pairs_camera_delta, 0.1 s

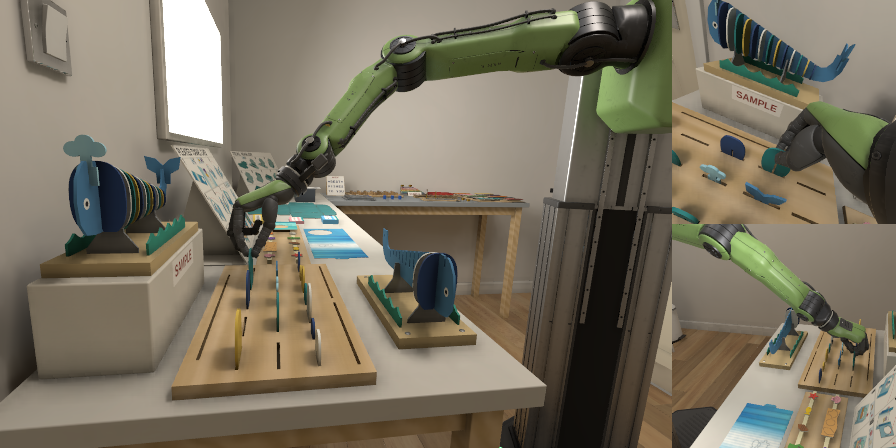R -153 46 649, -8 99 -14, -98 -10 -18, 0, tips 16 40 124, 21 54 124, 4 53 124, -10 40 66. Base. Camera 250, 3 -98 -18

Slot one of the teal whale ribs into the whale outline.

position x=+0 y=-28 z=-6 rotation rx=+0.1 ry=+0.0 rz=+0.0 thumb thumb_x=+1 thumb_y=+6 thumb_z=-2 index index_x=+0 index_y=-4 index_z=-2 middle middle_x=+1 middle_y=-4 middle_z=-2 ring ring_x=+0 ring_y=+0 ring_z=+0 | base forward=+0 left=+0 turn_left=+0.0
